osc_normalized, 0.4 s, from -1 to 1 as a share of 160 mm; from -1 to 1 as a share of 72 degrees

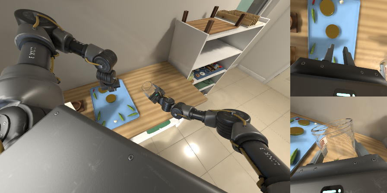R 576 214 145, 51 82 -26, 81 -37 45, 82. L 416 430 203, 22 30 -93, 69 -72 -7, 29. Base. Head 26 53. Camera 116 32 720, 54 26 -80, 43 -90 0

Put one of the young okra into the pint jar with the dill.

[0.000, 0.000, 0.000, 0.000, 0.000, 0.000, -0.27, -0.196, 0.137, -0.134, 0.076, -0.041, 0.555, 0.47, 0.000, 0.000, 0.000, 0.000, 0.000]
